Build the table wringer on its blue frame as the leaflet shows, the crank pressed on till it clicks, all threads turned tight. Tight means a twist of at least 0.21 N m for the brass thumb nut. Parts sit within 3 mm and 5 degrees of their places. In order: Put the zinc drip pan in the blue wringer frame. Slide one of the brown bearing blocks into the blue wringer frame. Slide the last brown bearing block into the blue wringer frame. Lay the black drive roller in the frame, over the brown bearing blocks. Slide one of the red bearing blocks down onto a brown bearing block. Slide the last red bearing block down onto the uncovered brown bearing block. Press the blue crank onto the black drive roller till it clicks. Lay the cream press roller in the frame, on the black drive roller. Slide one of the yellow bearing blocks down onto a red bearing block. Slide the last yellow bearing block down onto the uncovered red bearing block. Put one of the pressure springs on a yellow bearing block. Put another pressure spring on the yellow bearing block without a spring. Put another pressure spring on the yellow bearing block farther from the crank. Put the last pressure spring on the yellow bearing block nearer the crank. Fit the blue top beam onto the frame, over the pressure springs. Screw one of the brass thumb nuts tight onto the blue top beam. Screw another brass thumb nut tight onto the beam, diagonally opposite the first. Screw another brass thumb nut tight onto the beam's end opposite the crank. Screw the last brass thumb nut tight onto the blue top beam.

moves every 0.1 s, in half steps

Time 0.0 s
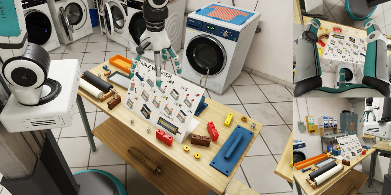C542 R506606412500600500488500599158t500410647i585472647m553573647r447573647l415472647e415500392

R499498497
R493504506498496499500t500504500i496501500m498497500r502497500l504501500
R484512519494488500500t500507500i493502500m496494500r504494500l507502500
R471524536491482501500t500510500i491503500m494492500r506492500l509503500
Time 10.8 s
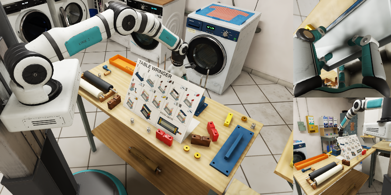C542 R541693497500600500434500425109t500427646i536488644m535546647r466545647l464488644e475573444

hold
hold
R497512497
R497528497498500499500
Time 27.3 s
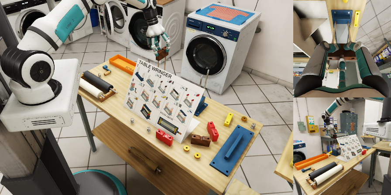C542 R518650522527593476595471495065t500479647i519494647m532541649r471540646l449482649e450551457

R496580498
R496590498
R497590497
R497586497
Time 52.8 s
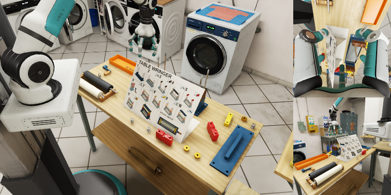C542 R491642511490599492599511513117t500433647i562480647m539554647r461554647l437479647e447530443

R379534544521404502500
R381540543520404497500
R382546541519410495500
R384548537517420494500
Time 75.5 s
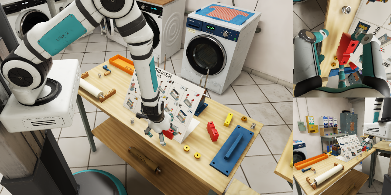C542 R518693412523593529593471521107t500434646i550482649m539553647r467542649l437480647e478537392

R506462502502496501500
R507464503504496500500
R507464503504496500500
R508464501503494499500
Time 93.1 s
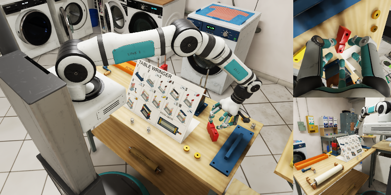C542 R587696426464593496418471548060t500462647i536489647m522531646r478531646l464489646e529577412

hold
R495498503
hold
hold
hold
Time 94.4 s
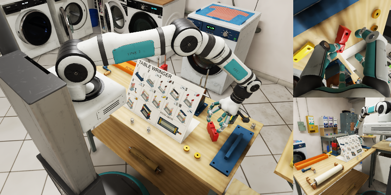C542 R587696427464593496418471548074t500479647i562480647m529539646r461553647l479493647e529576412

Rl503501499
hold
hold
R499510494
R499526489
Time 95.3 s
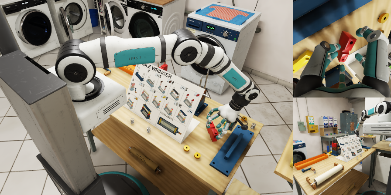C542 R587706424464593496418470548075t500480647i564479647m529539646r461554647l480493647e530586411

R498514501499500498500
hold
hold
hold
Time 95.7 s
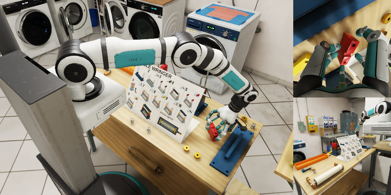C542 R587708425465593495417471549075t500480647i564479647m529539646r461554647l480493647e530587412

Ri485505500r509487500
Ri488504501r507490501
Ri489504501r507491501
Ri490503501r506492501
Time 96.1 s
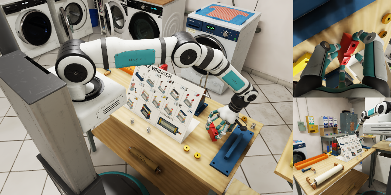C542 R587708425465593495417471549067t500480647i552483648m529539646r468545647l480493647e530587412

R497498499i490503501r506492501
Ri490503500r506492501
Ri489504500r507491500
Ri490504499
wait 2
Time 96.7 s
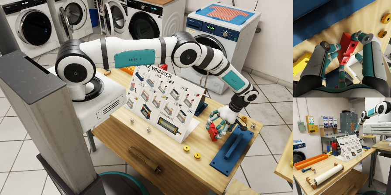C542 R587708425465593495417471549065t500480647i550483649m529539646r468543649l480493647e530587412

R497484499
R497464499
R501438502499504498500
R504418507498512496500
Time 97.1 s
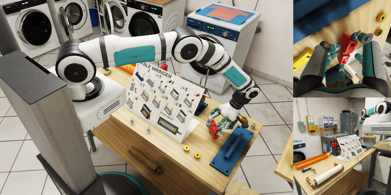C542 R587701425465594496418472550065t500480647i550482649m529539646r467542649l480493647e529580411

R511400517497524490500
R516388528496534484500
R512382538498536483500
R503384546498532487500
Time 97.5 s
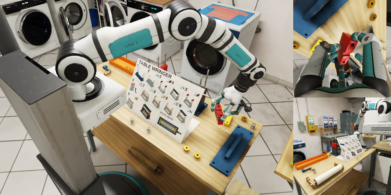C542 R591678431475597501429481567065t500480647i550482649m529539646r467542649l480493647e524559412

R493394548501526493500
R487406547502520495500
R486426538501512497500
R487444531500508500500
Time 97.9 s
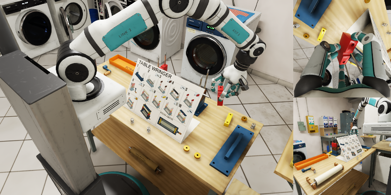C542 R590659440480598504439484577065t500480647i550482649m529539646r467542649l480493647e517545415

R490462521
R492470515502502499500
R487466520503504501500
R485454528503506501500
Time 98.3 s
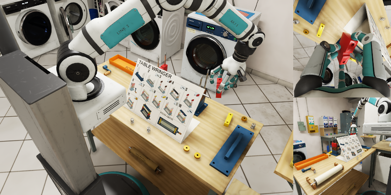C542 R588652445480598506441484579065t500480647i550482649m529539646r467542649l480493647e514540416

R479442542503510501500
R473434554504516503500
R469442563506526508500
R468458565508534512500
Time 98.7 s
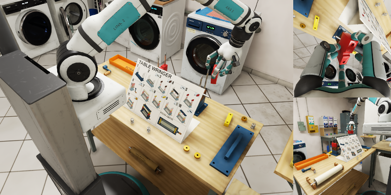C542 R583639455479597510450481584065t500480647i550482649m529539646r467542649l480493647e509534418

R472484565507538514500
R475508557508538516500
R484522539506528513500
R489522519504516507500
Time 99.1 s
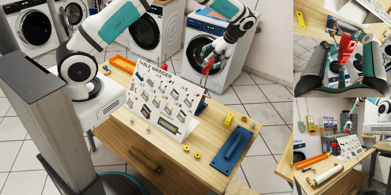C542 R577638469473594522479472594065t500480647i550482649m529539646r467542649l480493647e509536421

R494512505
R497504499
R499498498502500499500
hold
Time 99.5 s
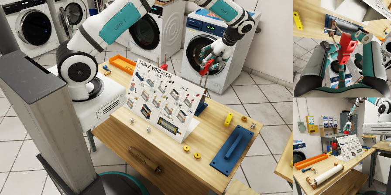C542 R577640471473593524482471594065t500480647i550482649m529539646r467542649l480493647e509536421

hold
R498502496
R498506496502500499500
R496510497
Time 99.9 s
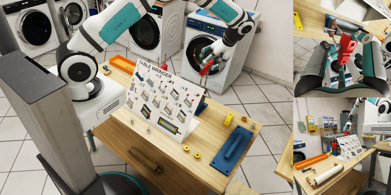C542 R577641470473593524482470594065t500480647i550482649m529539646r467542649l480493647e509536421

R496510497
R497512499
R499512498
R499506498
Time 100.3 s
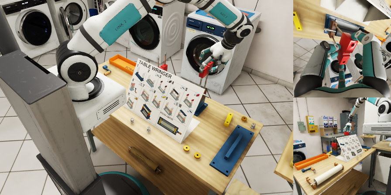C542 R577644470473593525482470594065t500480647i550482649m529539646r467542649l480493647e510538421

hold
hold
R497502499
R497508499
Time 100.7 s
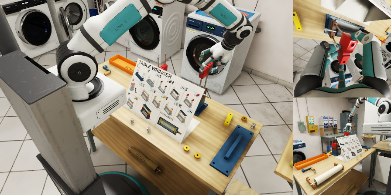C542 R577645470473593525482470594065t500480647i550482649m529539646r467542649l480493647e510538421

R497510499
R497512499
R497512499
R497512499
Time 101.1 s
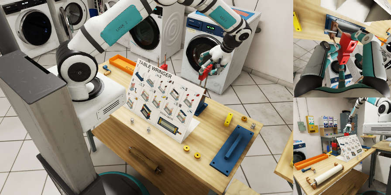C542 R577649470473593525482470594065t500480647i550482649m529539646r467542649l480493647e511539422

hold
R499500498
hold
hold
R499514498
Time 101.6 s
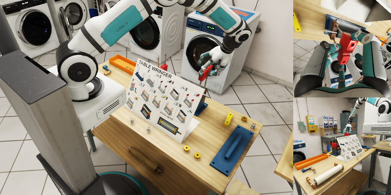C542 R577649470473593525482470594065t500480647i550482649m529539646r467541649l480493647e511540422

R499534498
R499554498
R499564498
R499570498
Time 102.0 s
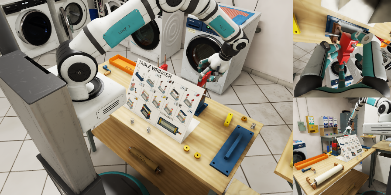C542 R577658470473593524482470594065t500480647i550482649m529539646r467541649l480493647e515546423

R497568499
R497562499
R497552499
R497536499
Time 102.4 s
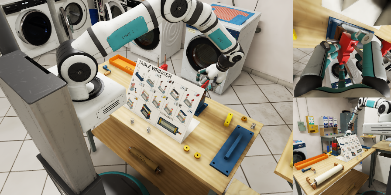C542 R577674470473593525482470594065t500480647i550482649m529539646r468541649l480493647e518554425

R497522499
R499508498
R499502498
hold
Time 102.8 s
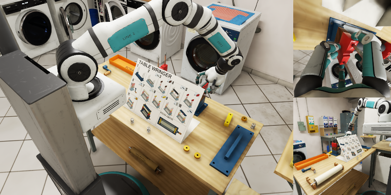C542 R577677470473593525482470594065t500480647i550482649m529539646r468541649l480493647e519556425

hold
hold
Ri515495500r491513500
hold
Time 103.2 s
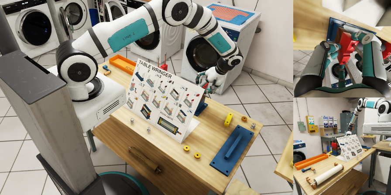C542 R577677470473593525482470594066t500480647i552481649m529539646r467543649l480493647e519556425

Ri515495499r490513499
R497498499i509498498r495508498
Ri502501498r499502498
Ri499502498r501500498
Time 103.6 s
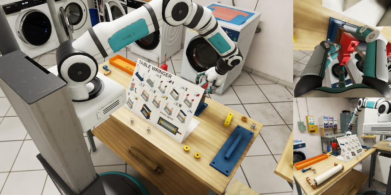C542 R577678470473593525482470594076t500480647i566478648m529539646r459555648l480493647e519556425

Rr502499499
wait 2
R497482499
R497462499
R499438498
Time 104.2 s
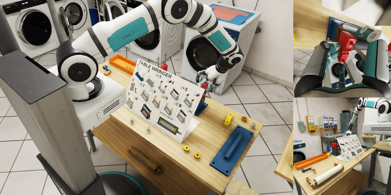C542 R577675470473593525482470594075t500480647i564479647m529539646r460555647l480493647e518553424

R499418498
R499400498
R496390500
R485396505500496496500
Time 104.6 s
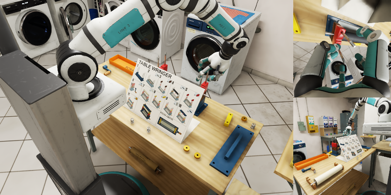C542 R577654470474593525482470594075t500480647i564479647m529539646r460555647l480493647e513542422

R470408515498490487500
R445426529496488479500
R426440544496486475500
R410458556494490479500
